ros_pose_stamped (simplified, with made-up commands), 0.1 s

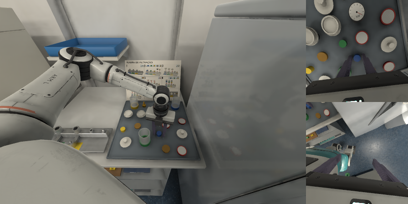R 161 -243 1179, 0 0 -100, 0 -100 0, 128. L 433 183 883, 0 0 -100, 29 -96 0, 40. Base. Head 31 40. Camera 142 44 1377, 65 40 -64, 52 -85 0
right_pose: {position: {x: 0.1607, y: -0.2431, z: 1.1790}, orientation: {x: -1.000, y: 0.001, z: -0.001, w: 0.000}}
right_gripper: {position: 0.1280}
left_pose: {position: {x: 0.4331, y: 0.1832, z: 0.8828}, orientation: {x: -0.989, y: -0.148, z: 0.002, w: 0.000}}
left_gripper: {position: 0.0405}
base: {forward: 0.0000, left: 0.0000, turn_left: 0.000}
head: {pan: 0.549, tilt: 0.699}

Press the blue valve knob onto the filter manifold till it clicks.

left_pose: {position: {x: 0.4330, y: 0.1831, z: 0.8828}, orientation: {x: -0.989, y: -0.147, z: 0.001, w: 0.000}}
left_gripper: {position: 0.0005}
